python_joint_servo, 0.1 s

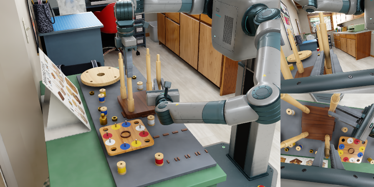R joints 96 2 -84 75 -86 97 -105, 628 92 224, 0 0 -100, 2 100 0, 19. L joints 64 53 -88 99 -9 58 -109, 498 96 159, -26 -97 0, -97 26 0, 19. Torso joints 735. Base. Camera 917 1204 749, -25 -84 -48, -95 31 -5
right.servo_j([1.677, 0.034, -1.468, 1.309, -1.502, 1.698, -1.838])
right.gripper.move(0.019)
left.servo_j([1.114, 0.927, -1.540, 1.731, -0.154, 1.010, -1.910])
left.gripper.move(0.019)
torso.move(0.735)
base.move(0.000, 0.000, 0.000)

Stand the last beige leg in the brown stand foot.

right.servo_j([1.686, 0.035, -1.483, 1.307, -1.488, 1.690, -1.169])
right.gripper.move(0.000)
left.servo_j([1.115, 0.926, -1.540, 1.732, -0.154, 1.007, -1.910])
left.gripper.move(0.000)
